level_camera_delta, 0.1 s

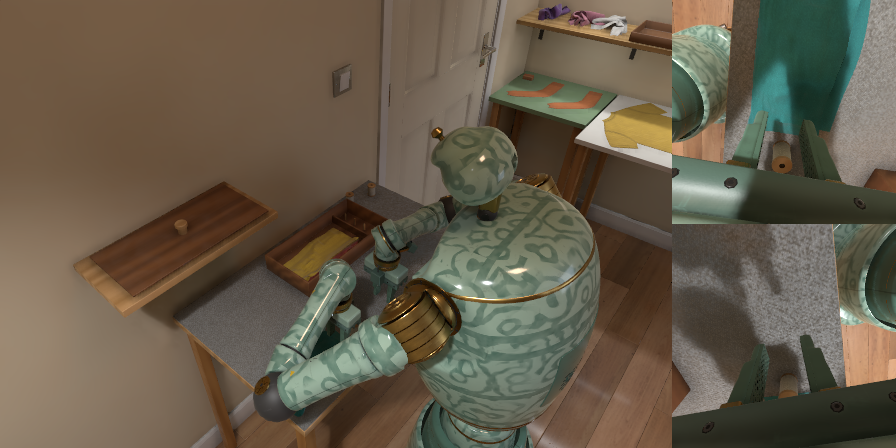R 102 1023 949, -3 100 3, 74 4 -67, 34. L -24 1021 810, -2 100 2, -74 -3 67, 34. Base. Camera 1106, -2 63 78, 100 3 0

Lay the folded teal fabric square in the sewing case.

R500500500 L500500500 B489545500
